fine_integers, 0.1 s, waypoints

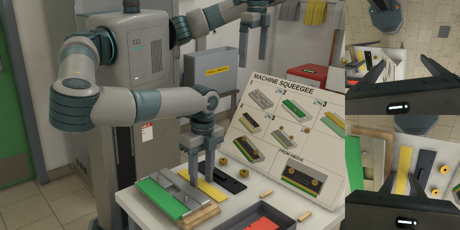R 518 -178 15, 0 0 -100, 20 98 0, 48. L 452 205 296, 0 0 -100, 0 100 0, 128. Base. Camera 1005 -836 579, -62 68 -39, 75 67 -2
51792,-17772,1505,3119,31227,7,4807,45177,20457,29579,24,-31402,0,12800,0,0,0

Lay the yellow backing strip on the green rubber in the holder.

51797,-17816,1326,3334,31229,59,4807,45168,20468,29535,28,-31416,0,12800,23,29,-2
